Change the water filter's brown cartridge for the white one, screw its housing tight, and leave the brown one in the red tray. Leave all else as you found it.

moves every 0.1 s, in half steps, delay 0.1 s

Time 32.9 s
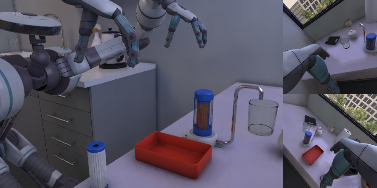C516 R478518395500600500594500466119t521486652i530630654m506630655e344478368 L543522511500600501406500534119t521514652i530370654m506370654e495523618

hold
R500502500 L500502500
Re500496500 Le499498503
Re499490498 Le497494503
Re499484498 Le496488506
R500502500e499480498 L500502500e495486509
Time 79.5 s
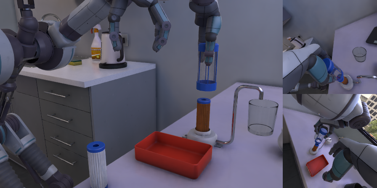C516 R499512406499600500600501499073t522511653i530604655m506604654e365449367 L548522432500600500481500402045t522478653i530411655m506413654e478470498

R590536546501464497500t501515499i500491499m500495499 L568470582
R589542544501462497500t500499500i500497500m500497500 L571484583
R586544541502462499500t500499500i500499500m500499500 L570496582e540512555
R585548539502464499500t499496500i500501500m500499500 L570508582502500499500e545524557
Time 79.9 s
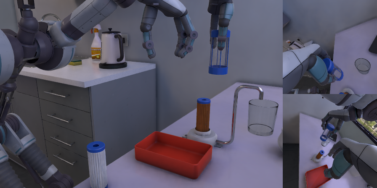C516 R520520416500600500596500529056t522520653i530596655m506598654e392458368 L564515451500600500481499402045t522478653i530411655m506413654e485469511

R583550540502464499500 L569520580e539524553
R581554540499464498500m500499500 L562534572e530518546
R576556538499464498500 L548540560
R563560533502466499500e587584506 L528540536
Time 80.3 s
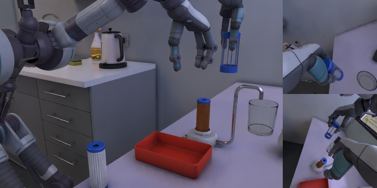C516 R535529423499600500586501550058t521519653i530597655m506597654e408466370 L576519465499600500481500402045t522478653i530411655m506413654e491472519

R545564521502470499500e568588498 L513534516
R523558508502480499500e539564495 L505520502
R507542501501490497500 L499506498t502463490m500512496
R498520501
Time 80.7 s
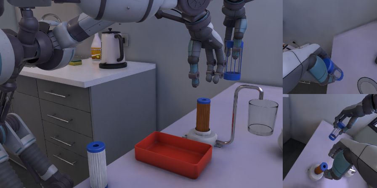C516 R545541428499600500574501568058t521519653i530597655m506597654e422481371 L580527470500600500481500402045t522478653i530411655m506413654e494475523

hold
R499498503500500500500
hold
hold
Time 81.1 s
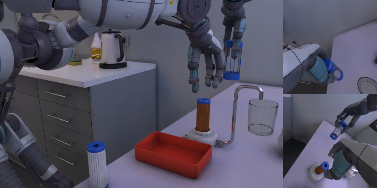C516 R545544429500600500573500569058t521519653i530597655m506597654e422483370 L580526470500600500481500402045t521477653i530411655m505413654e494474523

hold
R498516496t500502500i500498500m500499500
R498534494t500505500i500495500m500495500
R500554494i500495500
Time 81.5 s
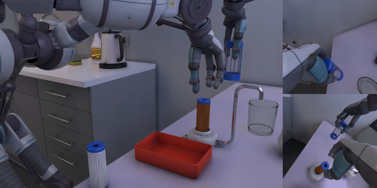C516 R545545428500600500573500569057t521519653i530596655m506597654e422483370 L580526470500600500481500402045t521477653i530411655m505413654e494475523

R502560495t500504500i500495500m500496500
R501556497t500504500i500495500m500496500
R500542500i500495500m500496500 L500500500
R498522501t500504500i501500500m500496500
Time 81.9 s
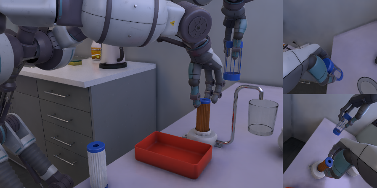C516 R545556427500600500573500569046t521524653i530590655m506591654e423488369 L580526470500600500481500402045t521477653i530411655m505413654e494475523

R499506498t500504500i500501500m500496500
Rt500504500m500496500
Rt500504500m500496500
R500500500t500504500m500496500
